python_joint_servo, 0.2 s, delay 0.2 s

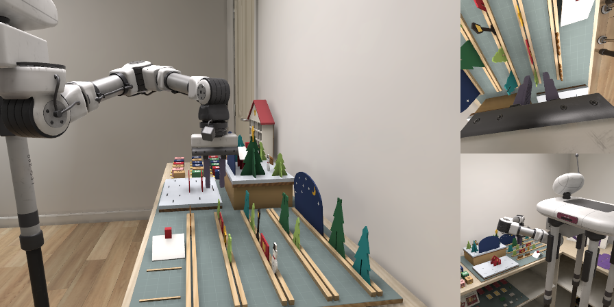R joints -63 106 91 124 77 80 30, 637 0 123, 0 0 -100, -100 0 0, 24. Torso joints 642. Base. Camera 571 -772 334, 13 98 -17, 99 -14 -1
arm.servo_j([-1.094, 1.852, 1.594, 2.165, 1.343, 1.396, 0.528])
arm.gripper.move(0.024)
torso.move(0.642)
base.move(0.000, 0.000, 0.000)

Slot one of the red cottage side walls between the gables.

arm.servo_j([-0.957, 1.806, 1.694, 2.137, 1.430, 1.338, 0.427])
